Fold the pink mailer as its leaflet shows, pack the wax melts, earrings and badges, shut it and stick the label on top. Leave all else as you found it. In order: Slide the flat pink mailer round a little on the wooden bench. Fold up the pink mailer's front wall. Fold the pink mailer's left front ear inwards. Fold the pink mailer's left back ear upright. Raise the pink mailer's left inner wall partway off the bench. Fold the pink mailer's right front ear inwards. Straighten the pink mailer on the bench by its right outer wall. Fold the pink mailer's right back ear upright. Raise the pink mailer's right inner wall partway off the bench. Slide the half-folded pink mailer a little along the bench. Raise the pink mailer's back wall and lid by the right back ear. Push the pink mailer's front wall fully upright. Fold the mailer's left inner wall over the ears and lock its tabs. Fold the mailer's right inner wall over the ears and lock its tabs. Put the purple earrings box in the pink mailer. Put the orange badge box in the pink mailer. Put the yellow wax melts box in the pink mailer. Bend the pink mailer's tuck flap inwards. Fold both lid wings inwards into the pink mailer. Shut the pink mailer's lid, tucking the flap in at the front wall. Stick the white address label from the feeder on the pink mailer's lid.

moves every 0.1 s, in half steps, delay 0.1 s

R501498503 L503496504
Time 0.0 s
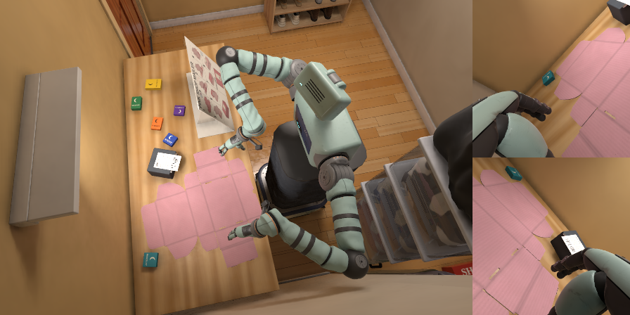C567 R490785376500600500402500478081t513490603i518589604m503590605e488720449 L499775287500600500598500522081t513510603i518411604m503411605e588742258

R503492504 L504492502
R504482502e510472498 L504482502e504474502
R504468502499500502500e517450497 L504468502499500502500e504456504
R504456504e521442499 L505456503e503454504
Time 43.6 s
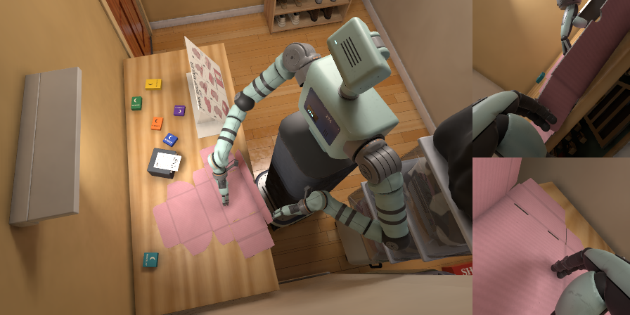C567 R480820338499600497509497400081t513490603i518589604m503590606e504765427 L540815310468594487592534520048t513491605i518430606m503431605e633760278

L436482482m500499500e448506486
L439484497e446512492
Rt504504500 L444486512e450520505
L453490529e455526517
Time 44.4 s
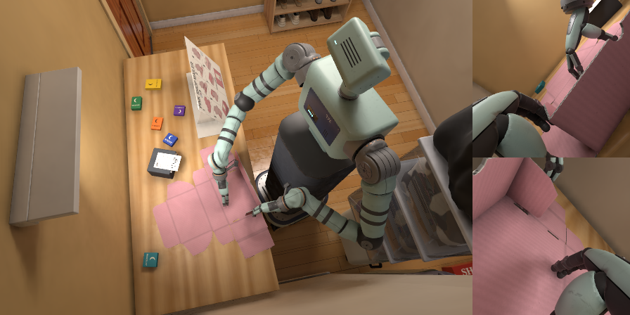C567 R480820338499600497509497400081t514491602i518589604m504590605e504765427 L519811314468594487592534521045t513489605i517432606m503431605e614768281

Rm499490502 L490502535t502477495i500516497m500509499
L491500533t502481495i500513497m500510499
Rt501504500 L490500535t501490497i500507498e485516521
L489498532t501495499i500504500m500504500e483514521
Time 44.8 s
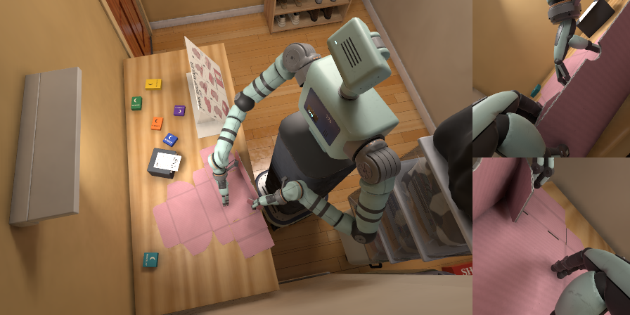C567 R480820338499600497509497400081t514491602i518589604m503589605e504765427 L518812322468594487592534520015t513472602i517447603m503441604e611773287

L489498530t500499500m500503500e485514521
L492498529t500503502i501500501m500500501e489512520
Rt501503501 L492498525m500501500
Rm500489503 L494498519t500501501
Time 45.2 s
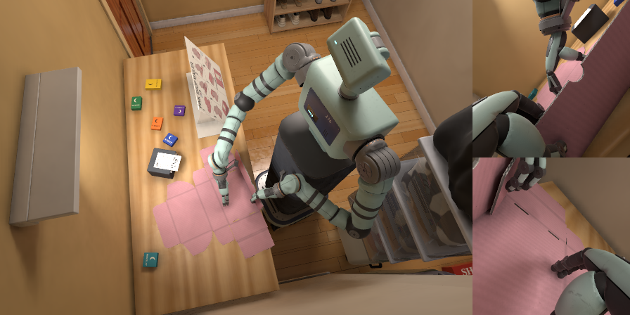C567 R480820338499600497509497400081t514491602i518589604m503590605e504765427 L516812330468594487592534520012t513471603i517448604m503445604e608777293

L497496514t500498500i500501500m500501500
L504478511t500498499
L508454510t500499499i499500500m500499500
L512434509t500500499i500499500m500498500e505504507
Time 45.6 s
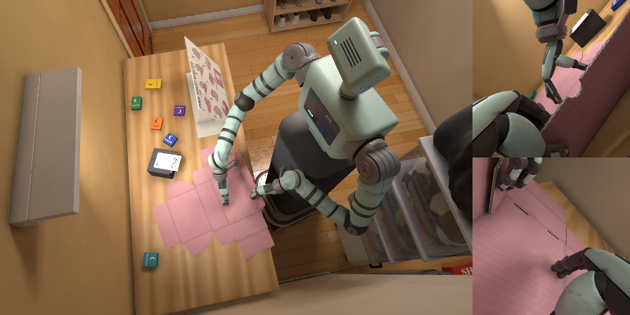C567 R480820338499600497509497400081t514491602i518589604m503590605e504765427 L517808333468594487592534520012t513472603i518448605m503446604e609778295

L513426505498502498500t500499500i500501500m500499500e500500502
Rt500503500 L496440483500514492500t500501500i500499500m500499500e484484470
L478456460499526485500t500509501i500492500m500493500e468460432
L470464450500532484500t500516502i500486501m500487501e459444415
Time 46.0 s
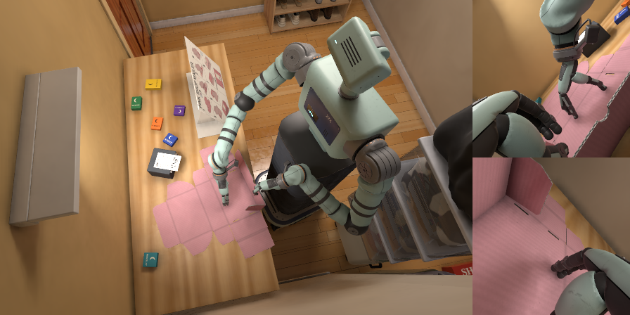C567 R480820338499600497509497400081t514492602i518589604m503590605e504764427 L518796333470595488594531516013t513472603i517448604m503444604e607777292

R497524503 L471466453501532484500i500487501m500490501
L482478471500520490500t500509501
L492492490501506496500
R499522506 Lt500502500
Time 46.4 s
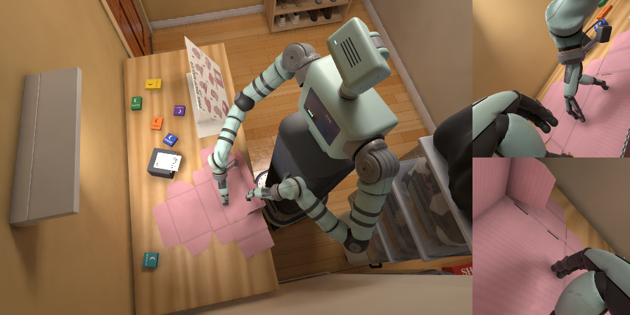C567 R480820338499600497509497400081t514491602i518589604m504589605e504765427 L514789324478597493598521495041t512487605i517433605m503433605e600765277

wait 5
Rt499503501
hold
hold
hold
hold
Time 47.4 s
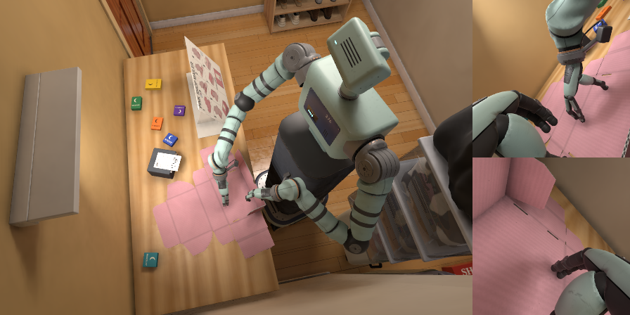C567 R480820338499600497508497400081t514491603i518589604m504589605e504765427 L514789324478597493598521496043t512488605i517433605m503433605e600765277

hold
hold
Rm500490502
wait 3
Rm499491502
hold
Rt498504500
hold
Le508516518
Le524544550
Le532560577
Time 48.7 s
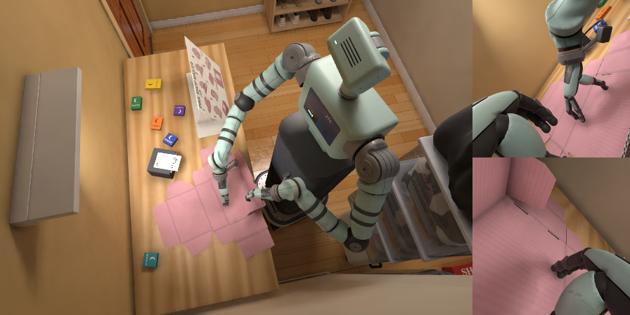C567 R480820338500600497508497400081t514492602i518589604m503590605e504765427 L514789324479597493598521496043t512488605i517433605m503433605e601767278

Le531560593
Le527556602
Rm500490503 Le519548609
Le513536601
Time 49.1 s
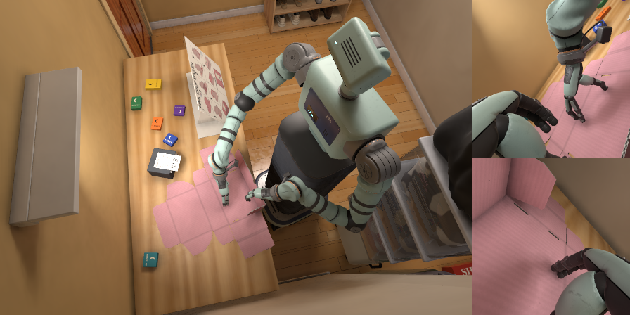C567 R480820338499600497508497400081t514492602i518589604m503590605e504765427 L514789324479598494598521496043t512488605i517433605m503433605e608782304

hold
Le500504518
R499524504
hold
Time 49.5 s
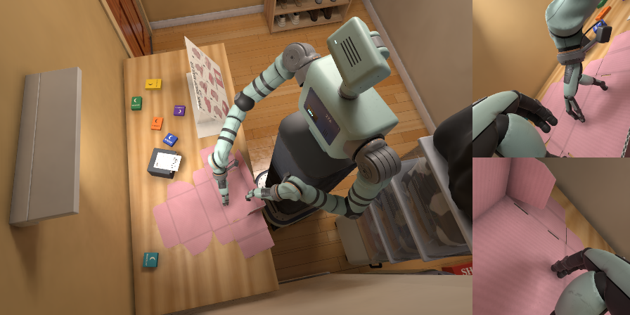C567 R480820338499600497508497400081t513492602i518589604m503590605e504765427 L514789324479597494598521496043t512488605i517433605m503433605e609784311

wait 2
Rm500489502
Lt500501500i500498500m500501500
Lt500506501i499492501m500510496
Lt500514500i497485500m501524481
Lt500518499i496482499m502528466
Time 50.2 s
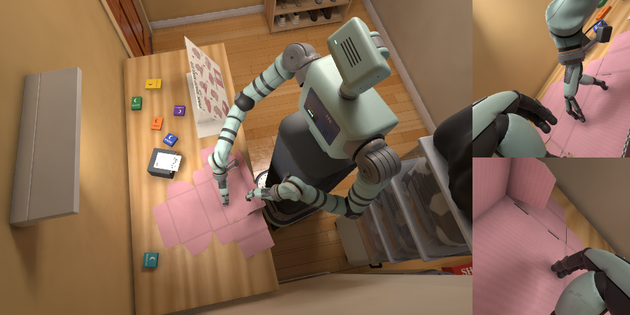C567 R480820338499600497508497400081t513492602i518589604m503590605e504765427 L514789324478597493598521496046t512492605i517428606m503440603e609784311

Rm500489503 Lt501516498i497486498m501519467
Rm500488503 Lt500510498m501507480
Lt500504499i499498499
Lm500500495
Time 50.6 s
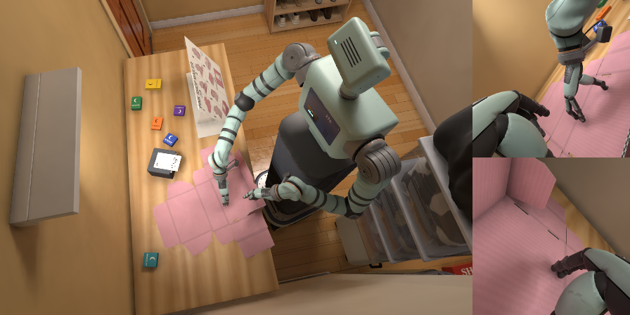C567 R480820338499600497508497400081t513492602i518589604m503590605e504765427 L514789324478597493598521496059t513510604i513412604m505464567e609784311

hold
hold
Lm500500499
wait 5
Rm501487502
hold
Lt500499500i500501500
L484502480500510500500t500494501i500506498
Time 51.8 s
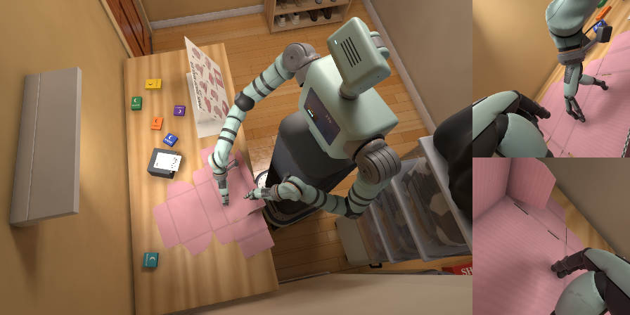C567 R480820338499600497508497400081t513492602i518589604m503590605e504765427 L514789324478597493598521496058t513510603i513415605m505464563e609784311

L467506456499524504500t500491499i500511491
L458508442499532506500t500488494i500509489
L456506437499534506500t500487488i500509488
L456506437499532506500t500489488i500502494
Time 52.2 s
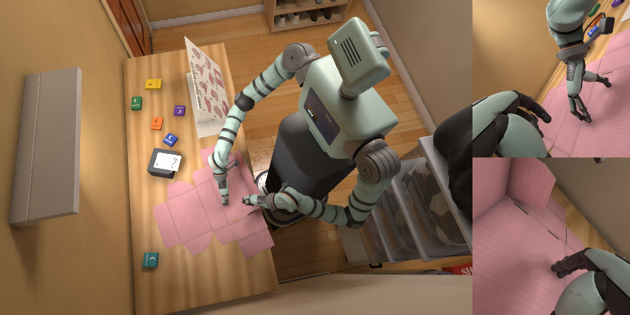C567 R480820338499600497508497400081t513492602i518589604m504590605e504765427 L507791315475597497594524478040t513498601i513428597m505464563e606777293

L458508440499532504500t500496493i500503496
L457514443499534504500t500497496e471460445
Rm500487503 L454522447499534506500t500498501i500503499m500500499
L453530453499532506500t500501500i500501500
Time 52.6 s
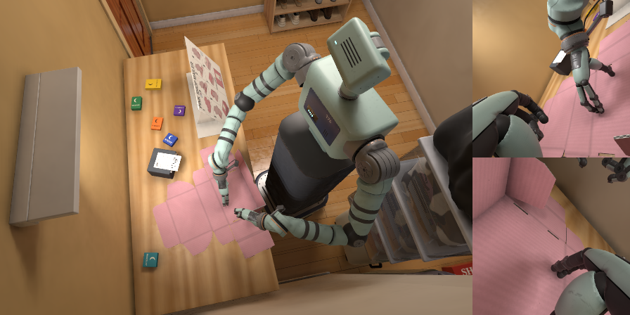C567 R480820338499600497508497400081t514491602i518589604m504590605e504765427 L498794302471596503585527454030t513490591i513432591m505464563e599768280

L452538459499532506500t500499500i500502500
L451540461499532506500t500495498i501505499m500500498
L453540461499532506500t500499499i500499500m500500501
L455546462499532506500m500500501
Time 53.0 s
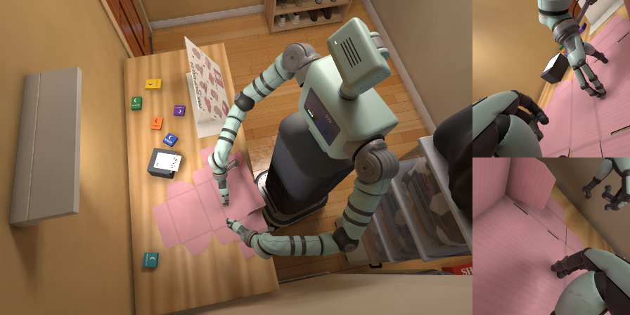C567 R480820338499600497508497400081t514491602i518589604m504590605e504765427 L488802293468594510570530435025t513487591i513436591m505464561e585764279

L457550464497528505500
L469560475497518503500
L482570490
L492560498
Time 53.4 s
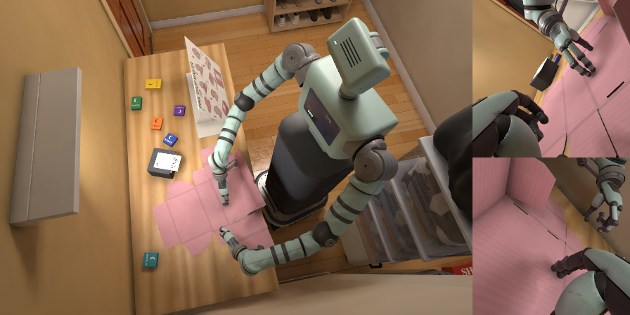C567 R480820338499600497508497400081t514491602i518589604m504590605e504765427 L480814286467593516556533423028t513489591i513432591m505464562e568761286

L498540500
R499522506t497504501 L500520498
hold
L498500500
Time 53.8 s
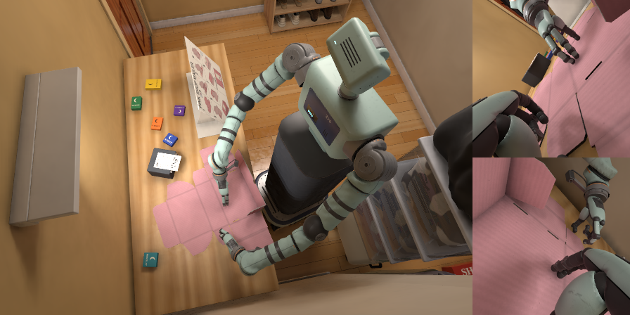C567 R480820338500600497508497400081t514491602i518589604m504589605e504765427 L480822286467593515556532423028t513489591i513432591m505464562e565760288

hold
Rm500488503
hold
Rt497504500
Rm499489502
L500500502
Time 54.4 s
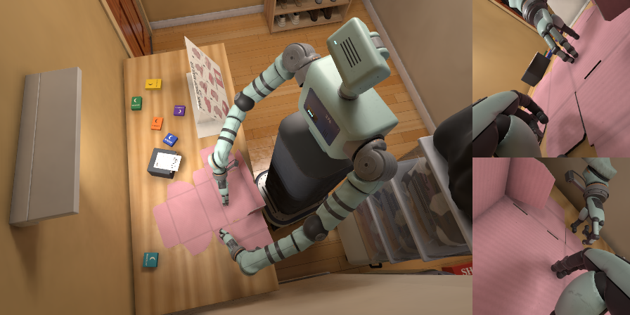C567 R480820338500600497508497400081t514491602i518589604m504590606e504765427 L480822286467593514556532423028t513489591i513432591m505464562e565760288

hold
hold
L498498500
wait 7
Rt496504500 L496500501
L490500506
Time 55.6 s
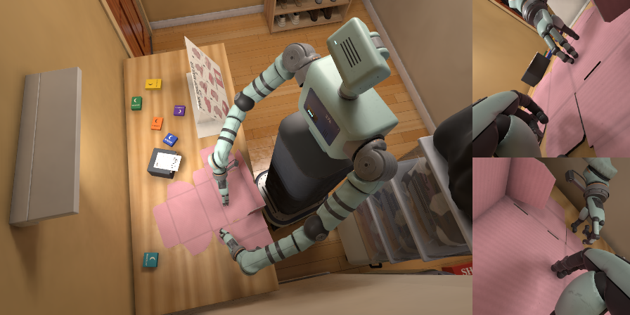C567 R480820338500600497508497400081t514492602i518589604m503590605e504765427 L480822287467593514556531423028t513489591i513432591m505464562e565761288

L487500512
L489500512
hold
hold
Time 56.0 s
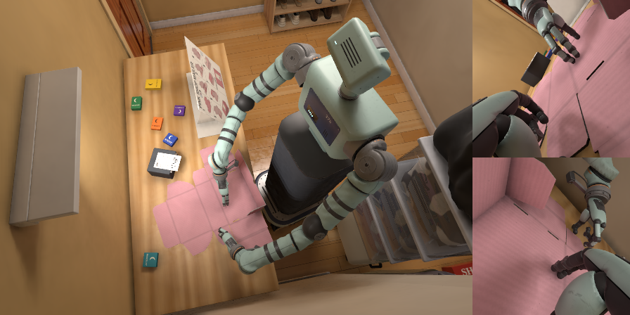C567 R480820338499600497508497400081t512492602i518589604m503589605e504765427 L478821288467593514556531423030t513491591i513432591m505464562e564760289

Lt500497499
Rt498503501
L494500509
Rt499503501m500490503 L494496509500500498500t500497499
L494490509497500497500t500496499
Rm500492503 L494486509493498494500
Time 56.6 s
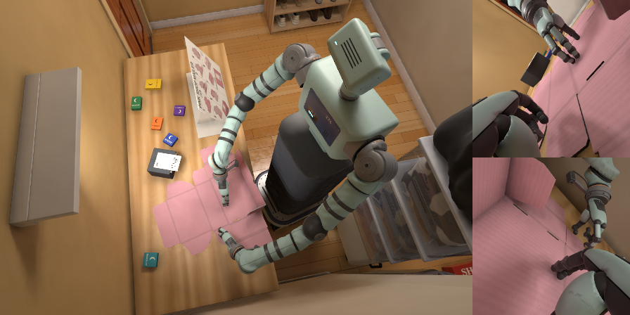C567 R480820337499600497508497400081t512492602i518589604m503588605e504765428 L478821288468594514556530423030t513491591i513432591m505464562e565761289

L494486509493498494500
Rt499503500m500492502 Lt501496498
Rm500492502
Rm501493502
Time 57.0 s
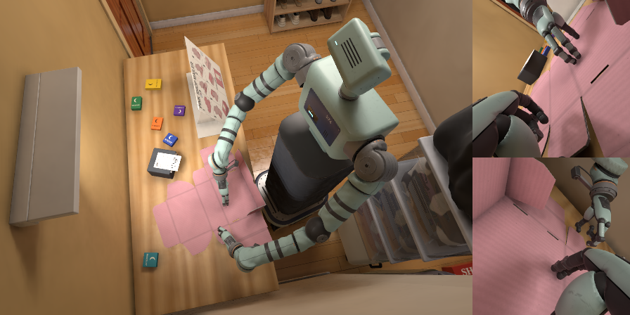C567 R480820338499600497508497400081t512492602i518589604m503588605e504765428 L478819288471595509558525422029t512490591i513432591m505464562e566761287

Lt502496498
Rt500503500
hold
Rm500494502
hold
L494498511500498498500
L491492512495498495500
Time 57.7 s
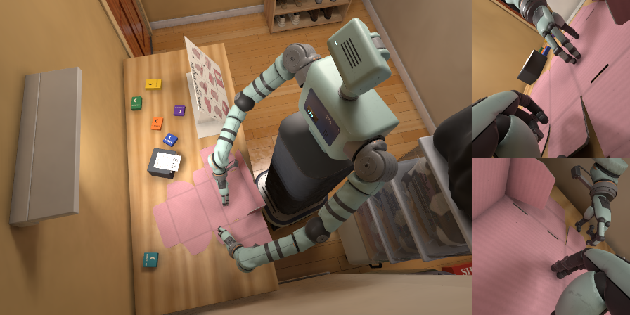C567 R480820338499600497508497400081t513492602i518589604m504589605e504765428 L478819288471595509558525422028t513489591i513432591m505464562e566761287

L490484516492498492500
Rt500502501 L489478520488496489500
Rm500495503 L487476522487496487500
L487478524485496486500
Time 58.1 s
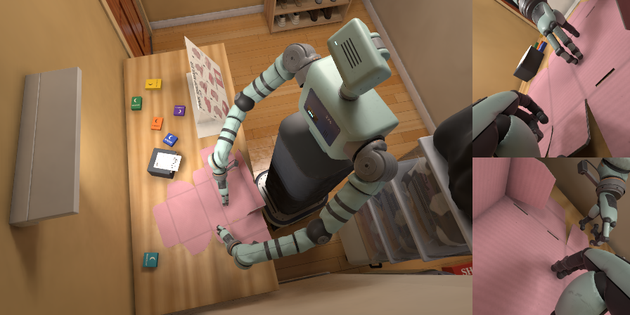C567 R480820338499600497508497400081t513492602i518589604m503588605e504765428 L478815289478597501561515422028t512489591i513432591m505464562e567759285

Rm500496502 L486480526484496488500t502497498
L486484528487496487500
Rm500496502 L486488526487496487500
L494494507498498498500t502499499
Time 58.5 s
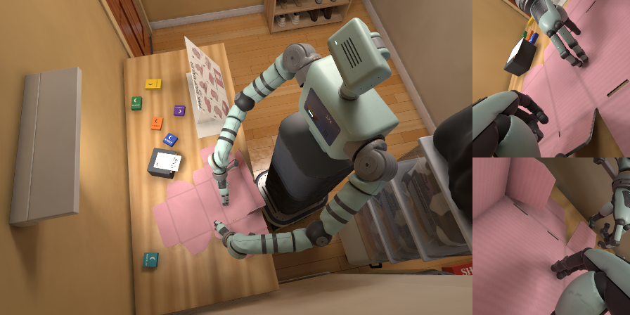C567 R480820338499600497508497400081t513493603i518589604m503589605e504765427 L476810293488599488563499423026t513487590i513432591m505464562e564755283

Rm500497502 L505500487514502511500
L512512472526506520500t502501499
L516522467533508526500t500502500
R501522504t500501500 L513530470533506526500t499503501
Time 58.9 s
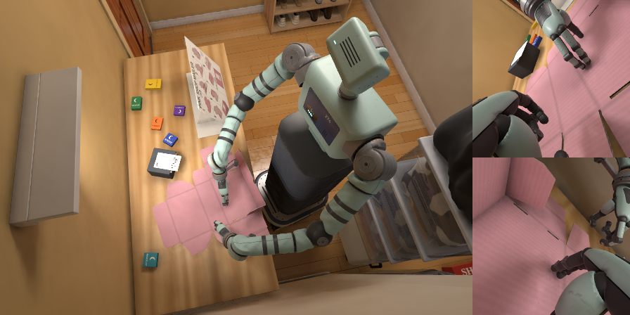C567 R480820338499600497508497400081t513494603i518589604m504589606e504765427 L477811290478598501560514421025t515486589i513432591m505464562e568759284

L509538479526504522500t498503501
L504538493
Rm500497501 L497532503498500500500
L491520514
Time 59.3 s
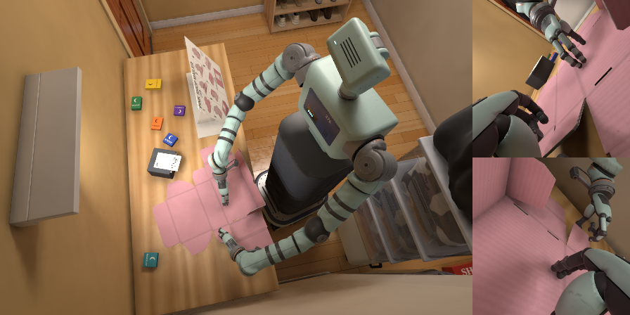C567 R480820338499600497508497400081t513493603i518589604m504589606e504765428 L479818287466593517555534424028t513489590i513432591m505464562e565760287

L489506520
L489500522
L491498523
L492488517
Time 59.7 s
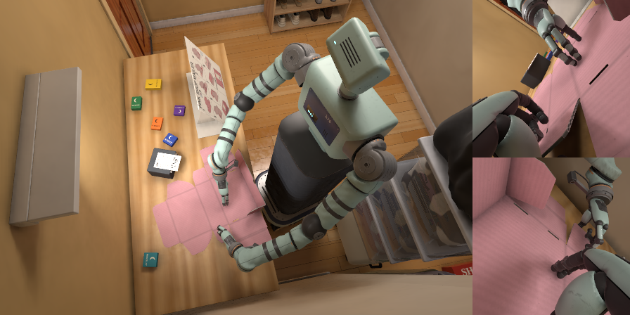C567 R480820338499600498508498400081t513493603i518589604m504589605e504765427 L477821291467593515556532423028t513489591i513432591m505464562e564761290

L494478509
L494468511
Rm499498502 L492464519
L488464528
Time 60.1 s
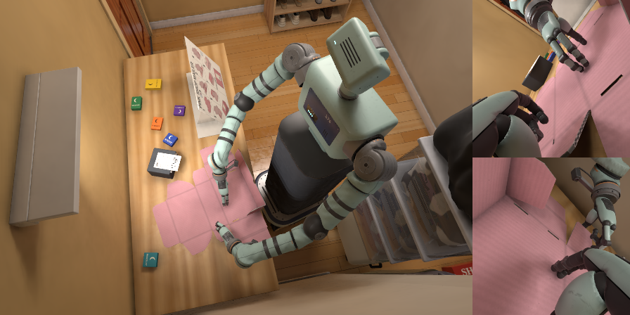C567 R480820338499600498508498400081t513493603i518589604m504589605e504765427 L475816294468593515556531423029t513489591i513432591m505464562e567762289

L484466535
L480474543
L480482547
Rt501501500 L477492548
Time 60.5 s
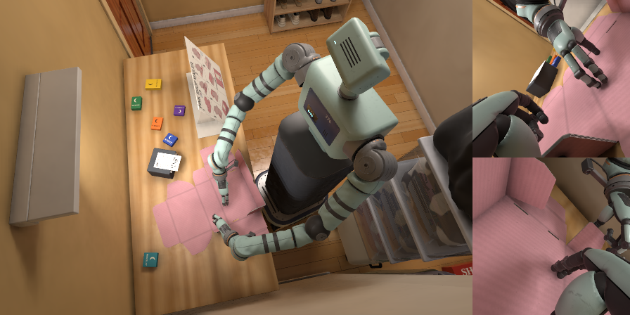C567 R480820338499600498508498400081t513493603i518589604m503589605e504765427 L472810302468593514556531423029t513489591i513432591m505464562e567762289

L477504548
L480514543
L483520539
L485526531
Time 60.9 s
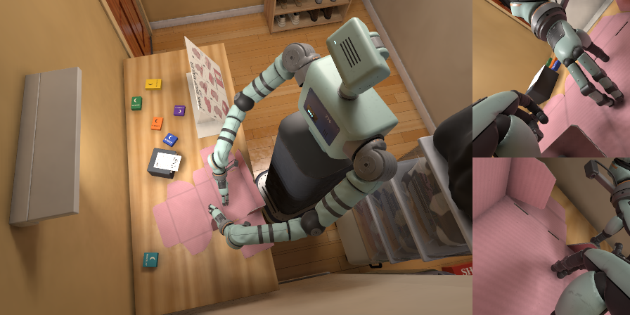C567 R480820338499600498509498400081t513493602i518589604m503589605e504765427 L468811313468593515556531423029t513489591i513432591m505464562e562763295

Rm500498502 L489528524t500499499
L492528517
L494528511
L497522505
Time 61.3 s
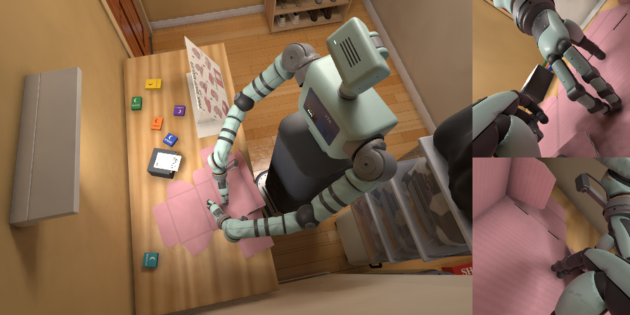C567 R480820338499600498508498400081t513493602i518589604m504590605e504765427 L466817318468593515556532423028t513488590i513432591m505464562e559763299

L498514502
Rt501501500m499498502 L498510500
L498504500t501502500
Rm500498502 L498462498502502498500
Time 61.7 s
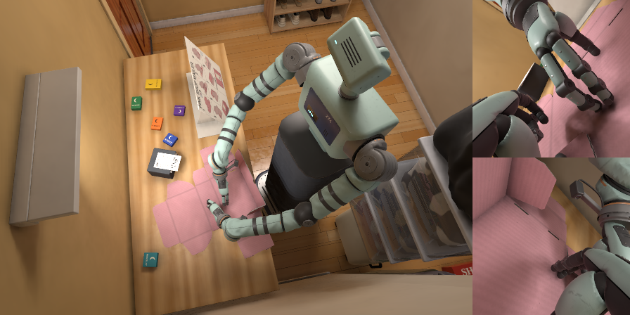C567 R480820338499600498508498400081t512494602i518589604m503590605e504765427 L465819319468594514556531423027t512487590i513432591m505464562e558763301

R499524504t503501500 L502412490503506497500e521488449
Rm500498502 L522400474501508496500t501502500e529480433
R502522502 L545416455501510496500t500501500e539482433
L564450434503510495500e553492438
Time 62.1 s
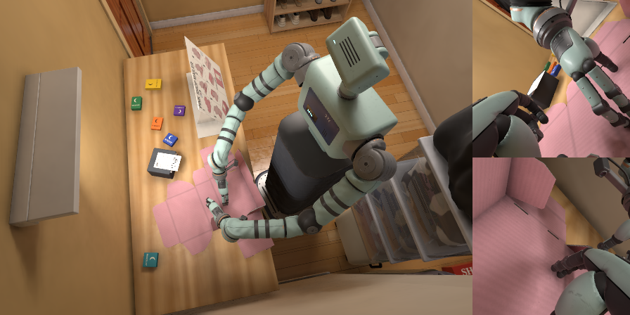C567 R480820338499600497509497400081t514494602i518589604m504590605e504764427 L469803315470594516553530421029t514489591i513432591m505464562e564760288

L579484421503510495500t499500500e563498444
Rm499498502 L584498414503510495500
L586502415501508494500
L591516422501508494500
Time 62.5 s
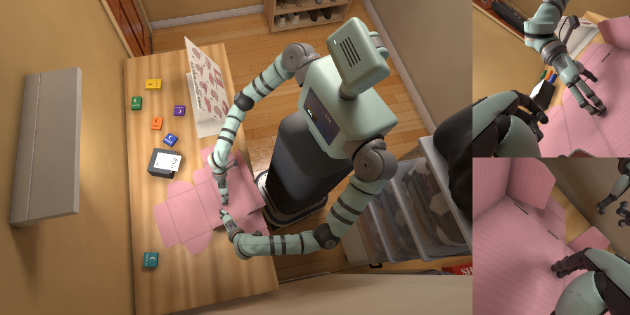C567 R480820338499600497509497400081t514494602i518589604m504590606e504765427 L483799300474595519549529418029t513489591i513432591m505464562e575759280

L595528431501510494500
Rt502501501m499498501 L596536435501510494500
L595544441501508494500
Rm499498501 L573568455
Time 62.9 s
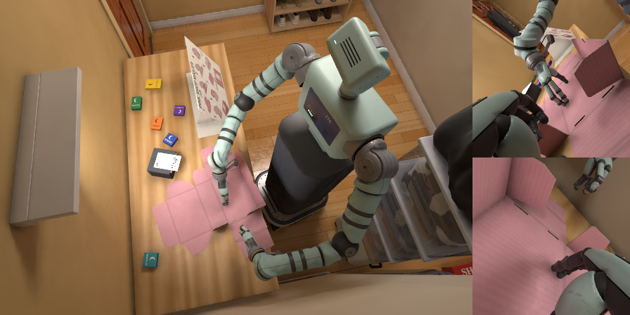C567 R480820338499600497509497400081t513493602i518589604m504589605e504765427 L507806283479596521545528415029t513489591i513432591m505464562e593760273

L547586473
L521570490
L504538499
Rm499500501 L500514500
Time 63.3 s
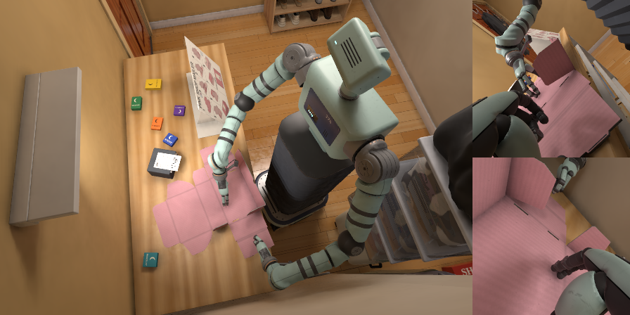C567 R480820338499600498509498400081t513493603i518589604m503589605e504764427 L516821278480596522544529415029t513489591i513432591m505464562e594764276

L498502500
hold
Rm499500502
hold
hold
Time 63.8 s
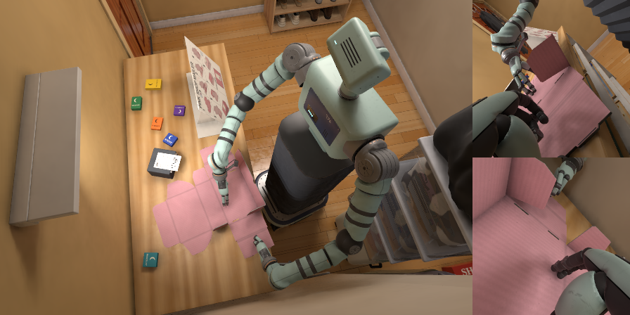C567 R480820338499600498509498400081t513493603i518589604m503589605e504764427 L516822278481596521544528415029t513489591i513432591m505464562e594764276

hold
hold
Rt503501500
hold
hold
Rm499500501
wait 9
L498500502
Rm499500501 L493502505
L492502507
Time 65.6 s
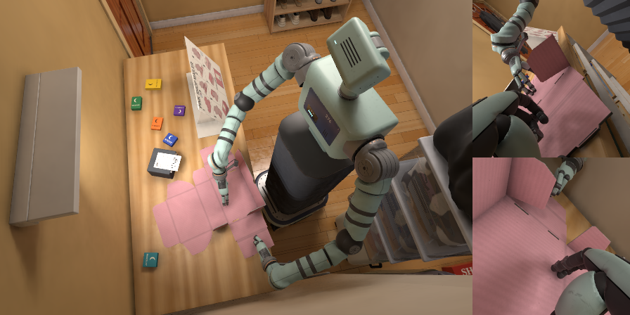C567 R480820338499600498509498400081t513493603i518589604m503590605e504764427 L516822279481596521544528415029t513489591i513432591m505464562e593764277

L494502507
L495502505t500499500
Rm499501502 Lt500498500
L495502505
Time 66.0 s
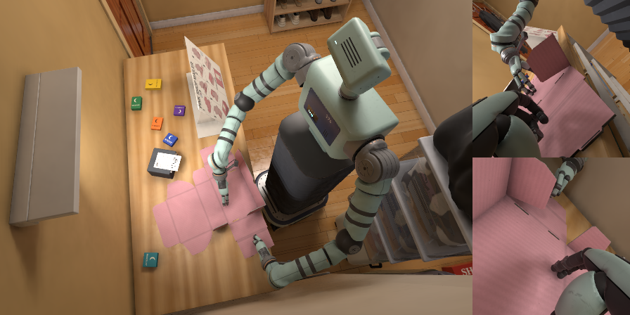C567 R480820338499600497509498400081t513493603i518589604m503589605e504764427 L515822279481596521544527414030t513491591i513432591m505464562e593764277

hold
L495498505500502498500t500497499
L494492507498504498500
L494488507495502497500
L494484507493500494500t500496498
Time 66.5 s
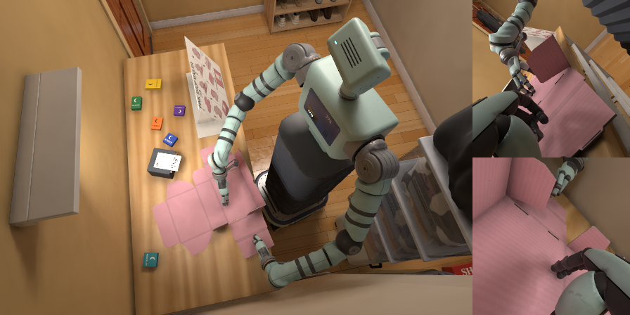C567 R480820338499600497509497400081t513493603i518589604m503589605e504765428 L515821279483597519543525413030t513491591i513432591m505464562e594763276

L494486507495500497500
Rm500502501 Lt500496498
L494498507
hold
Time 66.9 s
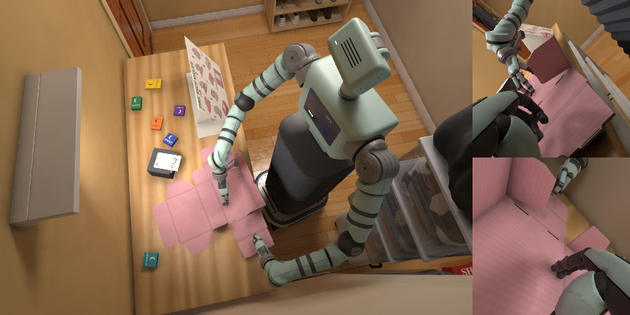C567 R480820338499600497509497400081t513493603i518589604m504589605e504765428 L515819279484597516543522413029t513489591i513432591m505464562e594762275

R501520504
Lt499496498
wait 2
Rm499503500
L494494511497500497500
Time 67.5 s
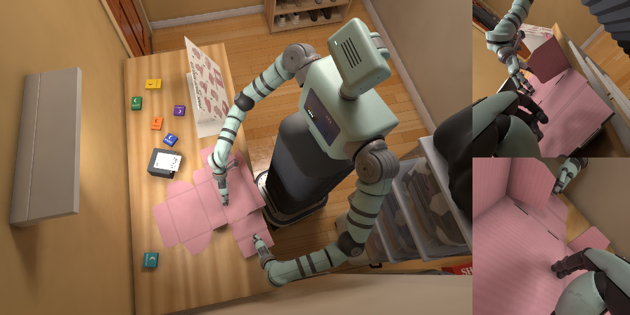C567 R480820338499600497509497400081t513493603i518589604m503589605e504765428 L516819279484597516544522413028t513489591i513432591m505464562e595762275

L491484512491500494500
L490478518487500493500
L489474522483498492500
R499522504 L487474524482498490500
